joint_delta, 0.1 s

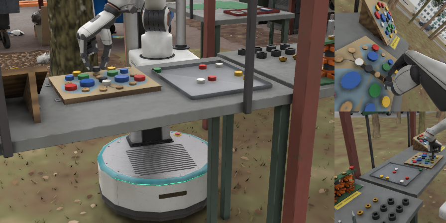R joints 27 11 108 -56 53 65, 537 -347 57, 0 0 -100, 17 -99 0, 12, tips 22 43 176, 22 88 178, 10 64 89, -14 61 80, -31 60 72. Torso joints 397. Camera 2175 -516 483, -90 24 -35, 26 97 -1

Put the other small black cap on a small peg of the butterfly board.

R499508496498498505488t501507498i501493498m500500500r499500501l501500500
